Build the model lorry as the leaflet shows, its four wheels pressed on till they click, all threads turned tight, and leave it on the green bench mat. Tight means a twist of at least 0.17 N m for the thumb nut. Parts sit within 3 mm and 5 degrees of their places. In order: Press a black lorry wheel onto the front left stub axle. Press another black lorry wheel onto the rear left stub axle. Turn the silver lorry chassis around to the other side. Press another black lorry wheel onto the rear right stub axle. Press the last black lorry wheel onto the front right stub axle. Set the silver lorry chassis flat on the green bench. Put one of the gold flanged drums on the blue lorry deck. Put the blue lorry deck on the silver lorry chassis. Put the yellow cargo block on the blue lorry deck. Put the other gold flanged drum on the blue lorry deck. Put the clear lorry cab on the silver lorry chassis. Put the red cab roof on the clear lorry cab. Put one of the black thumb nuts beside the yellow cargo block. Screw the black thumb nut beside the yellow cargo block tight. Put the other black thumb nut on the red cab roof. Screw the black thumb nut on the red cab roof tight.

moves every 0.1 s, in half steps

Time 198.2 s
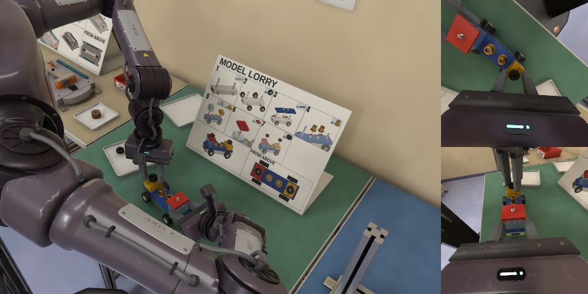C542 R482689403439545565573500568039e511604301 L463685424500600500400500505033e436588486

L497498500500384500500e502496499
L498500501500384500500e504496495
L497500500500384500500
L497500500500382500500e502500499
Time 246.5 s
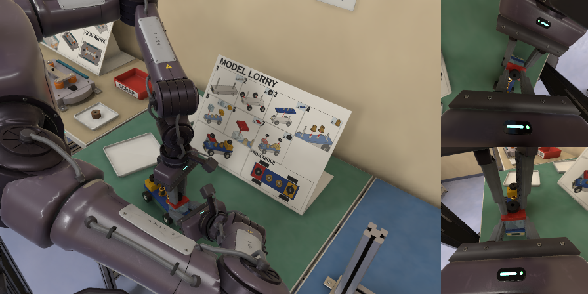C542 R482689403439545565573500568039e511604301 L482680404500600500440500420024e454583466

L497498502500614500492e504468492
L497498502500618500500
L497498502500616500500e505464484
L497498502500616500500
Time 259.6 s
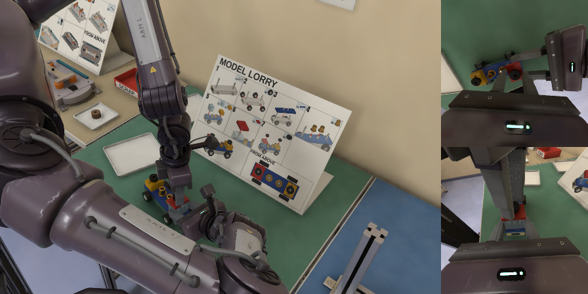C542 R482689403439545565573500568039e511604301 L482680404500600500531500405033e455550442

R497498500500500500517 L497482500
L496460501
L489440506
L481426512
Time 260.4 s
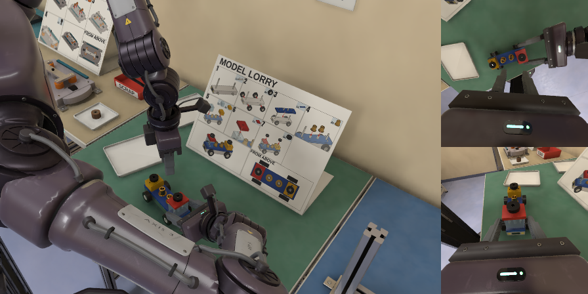C542 R483688402439545565573500568056e511603300 L476656408500600500531500405033e440533450

R532472466 L489478506
R541460454 L496494501
R541450454
R537446462
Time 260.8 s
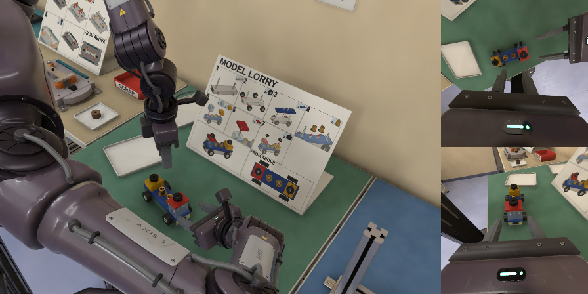C542 R491680393439545566573500568056e509597292 L475653409500600500531500405033e438531451

R527454472
R517468482
R508484491
R502494499
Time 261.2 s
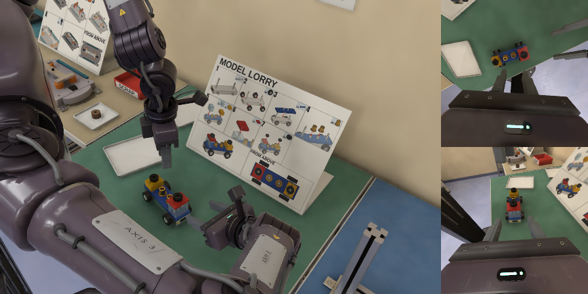C542 R496673389439545565573500568056e507592287 L475653409500600500531500405033e438531451

hold
hold
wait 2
R496498501
hold
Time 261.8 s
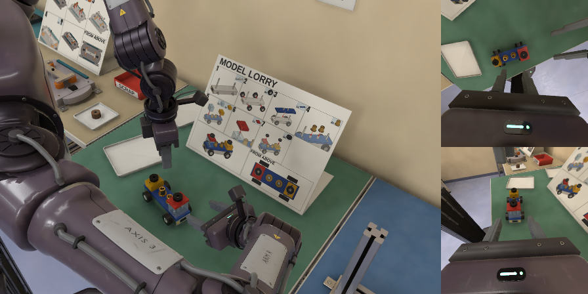C542 R496673389439545565573500568056e507592288 L475653409500600500531500405033e438531451

R497498502
hold
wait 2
R489508508 L500504497499488498500
R479520516 L505512496499474498500
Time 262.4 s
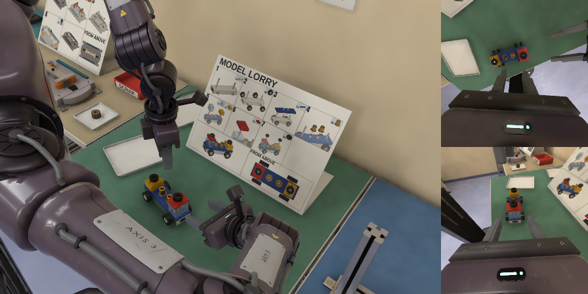C542 R495675390439545565573500568056e507593288 L475654408500600500537500407033e438532451

R472532526499502498500e514516525 L506516495500468500500
R465542534499504498500e513522530 L506516495500468500500
R462544536e511530532 L506516495500468500500
R462540533e510534533 L505518494500466500500
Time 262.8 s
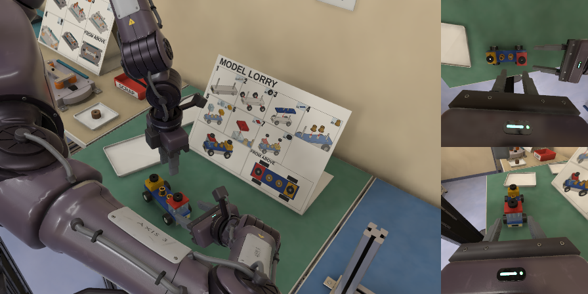C542 R488684397440545566574500567056e510598294 L477658407500600500559500419033e442536451

R467530530500502500500e508526527 L505518494500466500500
R475520526 L505516494500466500500
R478516521 L507516492499466498500
R482510519 L507516492500466497500
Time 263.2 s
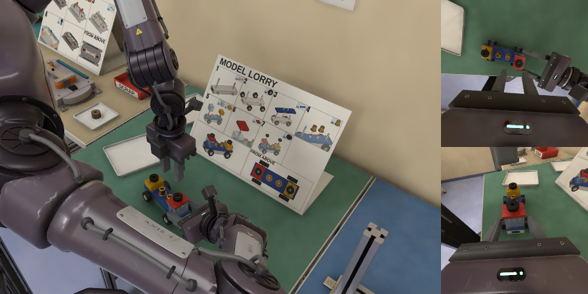C542 R483689403440545567575500567056e511603299 L479662406500600500579500438033e446541451

R488504511 L505518494500466500500
R494500502 L505522494500466500500
L506532495500468500500
L506540495500470500500
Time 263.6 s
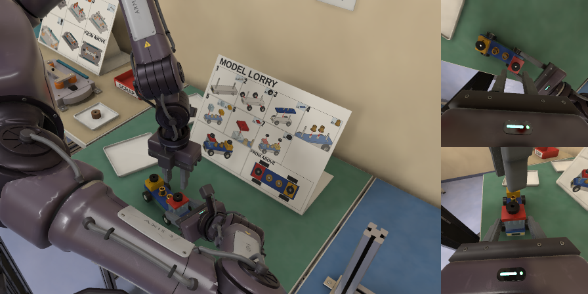C542 R482689403441545567575500567056e511604300 L481669404500600500592500460033e450547451

L502538496500482500500
L497532500500494497500
L498518501
L497504500
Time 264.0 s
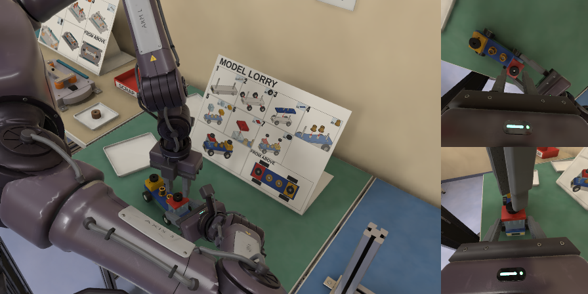C542 R482689403441545567575500567056e511604300 L482675404501600500594500465033e454552450

L496500501
R497500500500500500460
R498500501500500500460
R498498501500500500460
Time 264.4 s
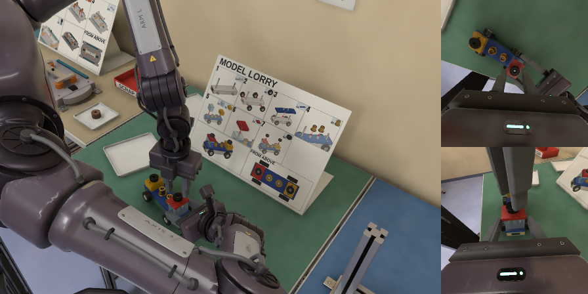C542 R482689403441545567575500567056e511604300 L482675404501600500594500465033e454552450

hold
hold
R496500501499500498460
R496500501499500498490
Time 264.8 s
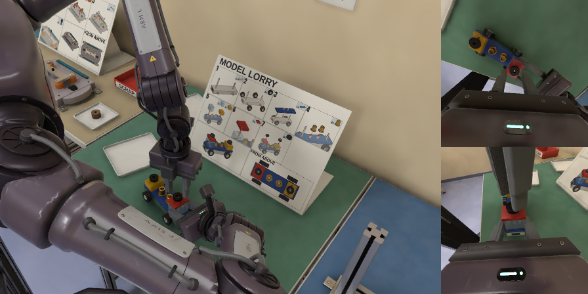C542 R482689403441545567575500566039e511604300 L482675404501600500594500465033e454552450

R497500500500500500490
R496500501500500500490
hold
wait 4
L497508500
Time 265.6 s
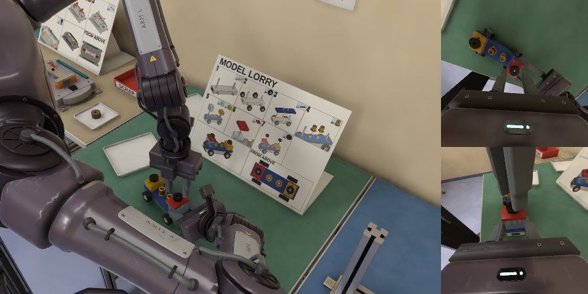C542 R482689403441545567575500566039e511604300 L482675404501600500594500465033e454552450

L497518500
L497522500
L497518500500500500500
L497510500
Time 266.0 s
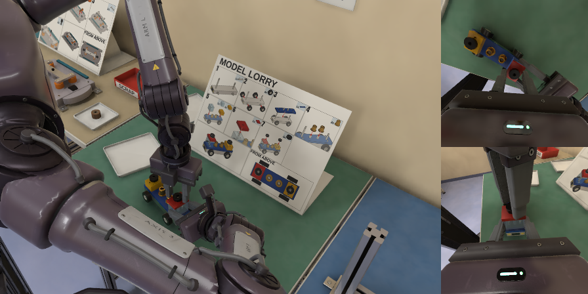C542 R482689403441545567575500566039e511604300 L482679403500600500594500465033e456555449

hold
hold
L497498502500500500484
hold
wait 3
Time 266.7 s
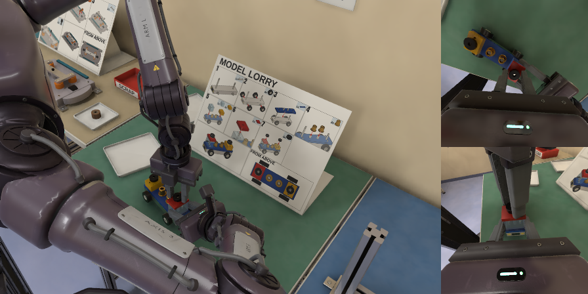C542 R482689403441545567575500566039e511604300 L482679404500600500594500465024e456556449

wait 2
L497500500500500500492
L497500500500502500500
L497500500500512500500
L497500500500522500500
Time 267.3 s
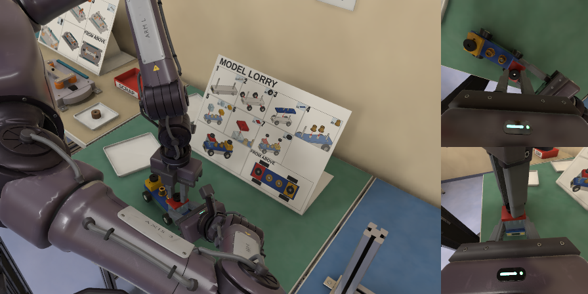C542 R482689403441545567575500566039e511604300 L482679403500600501592500460024e456556449

L498500501499526498500e500508510
L498500501499526498500
L498500501500524500500
L498500501500522500500
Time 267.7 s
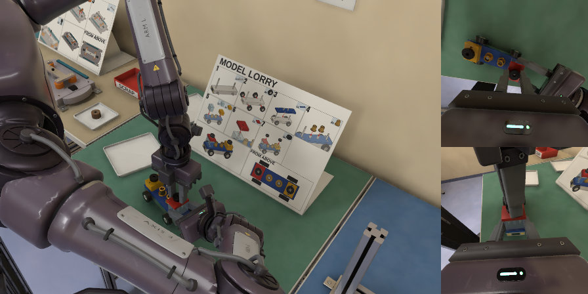C542 R482689403441545567575500566039e511604300 L482680404500600500583500444023e456556449

L497498500500518500500
L497498500500514500500
L497498500500508500500
hold
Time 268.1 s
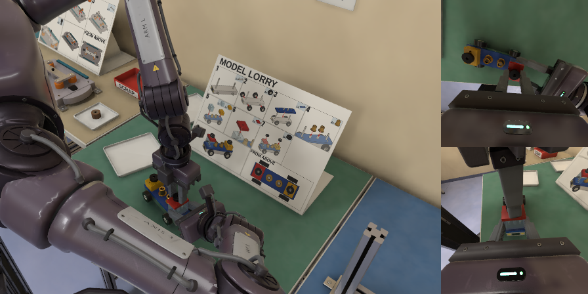C542 R482689403441545567575500566039e511604300 L482680404500600500579500438023e456555448

hold
L498498501500502500510
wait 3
L496500501
hold
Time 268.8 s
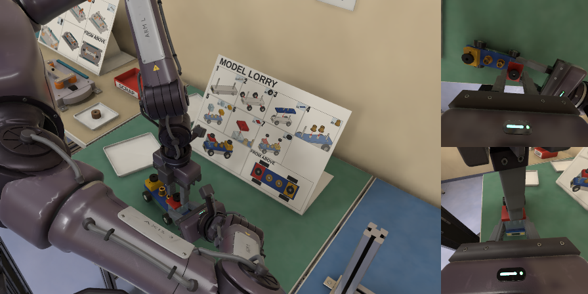C542 R482689403441545567575500566039e511604300 L482679403500600500578500437033e456555448

hold
hold
R498500501500500500516 L498482501
L497462502
L489440506
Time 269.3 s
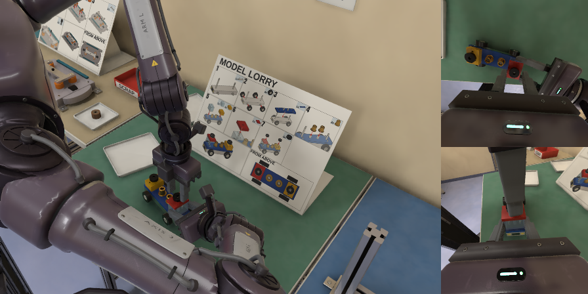C542 R482689403441545567575500566039e511604300 L482676404500600500578500437033e454552449

L483426510
L474422519
R499496498 L468426521
R507490490 L473440518
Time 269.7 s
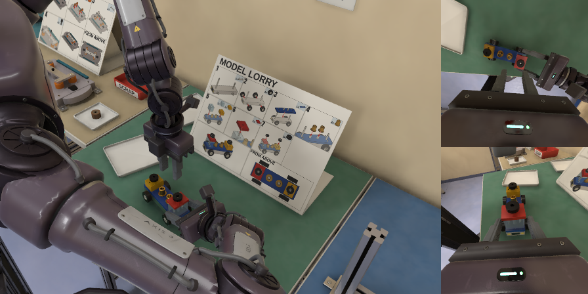C542 R482689403441545567575500566055e511604300 L477659407500600500578500437033e444541455

R519482478 L480456513
R531472464 L489478506
R539462456 L497494502
R541452454
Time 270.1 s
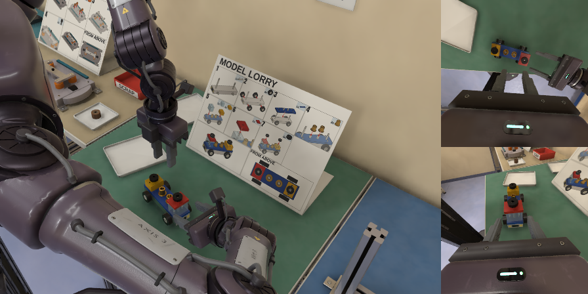C542 R487684397441545567575500566055e509599293 L475653409500600500578500437033e440537458

R536446461
R527454472
R517466482
R507482492
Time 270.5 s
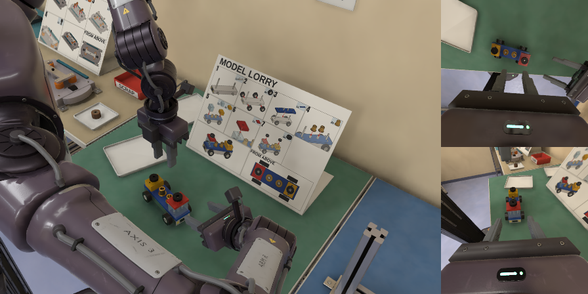C542 R496674389441545567575500566055e506593286 L475653409500600500578500437033e440537458

R500494497
hold
hold
hold
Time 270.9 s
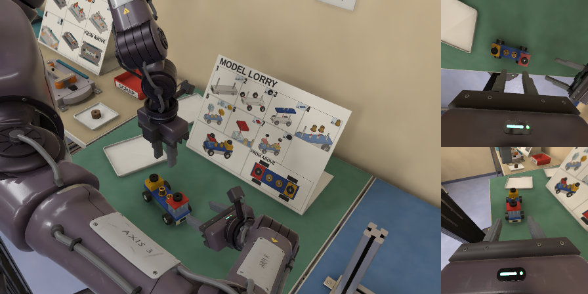C542 R496673388441545567575500566055e506593286 L475653409500600500578500437033e440537458

hold
hold
hold
hold
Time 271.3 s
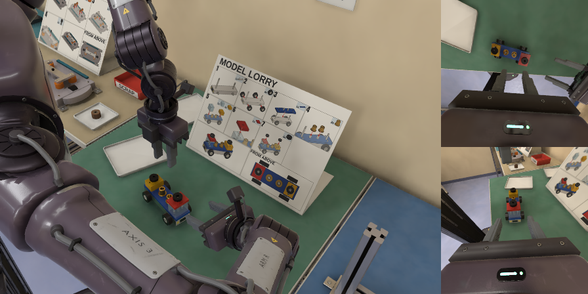C542 R496673388441545567575500566055e506593286 L475653409500600500578500437033e440537458

hold
hold
hold
hold
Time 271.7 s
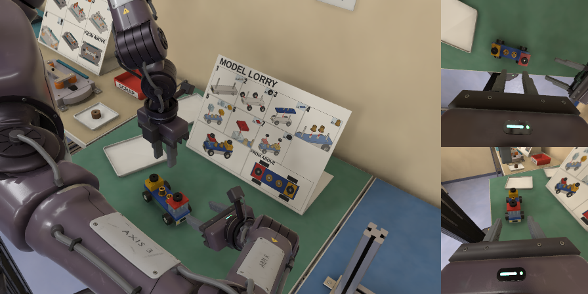C542 R496673388441545567575500566055e506593286 L475653409500600500578500437033e440537458

done
